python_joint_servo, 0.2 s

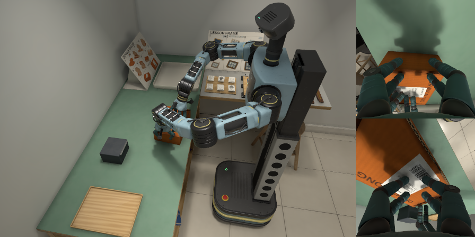R joints 80 22 -99 95 68 -61 -58, 491 18 90, 25 24 -94, -72 70 -2, 24, tips 19 -20 131, 19 20 131, -19 20 131, -19 -20 131. L joints 85 37 -105 82 99 -61 -139, 528 133 80, 2 -25 -97, 100 -1 2, 50, tips 19 33 131, 19 -33 131, -19 -33 131, -19 32 131. Torso joints 703. Base. Camera 271 984 1027, 15 -71 -68, -98 -18 -3
right.servo_j([1.401, 0.382, -1.727, 1.651, 1.189, -1.071, -1.004])
right.gripper.move(0.024)
right.move_thumb(0.019, -0.020, 0.131)
right.move_index(0.019, 0.020, 0.131)
right.move_middle(-0.019, 0.020, 0.131)
right.move_ring(-0.019, -0.020, 0.131)
left.servo_j([1.490, 0.642, -1.827, 1.439, 1.730, -1.067, -2.422])
left.gripper.move(0.050)
left.move_thumb(0.019, 0.033, 0.131)
left.move_index(0.019, -0.033, 0.131)
left.move_middle(-0.019, -0.033, 0.131)
left.move_ring(-0.019, 0.032, 0.131)
torso.move(0.703)
base.move(0.000, 0.000, 0.000)

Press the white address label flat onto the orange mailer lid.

right.servo_j([1.397, 0.378, -1.728, 1.641, 1.192, -1.068, -1.010])
right.move_thumb(0.019, -0.019, 0.131)
right.move_ring(-0.019, -0.021, 0.131)
left.servo_j([1.474, 0.610, -1.830, 1.387, 1.746, -1.086, -2.439])
left.move_ring(-0.019, 0.049, 0.133)
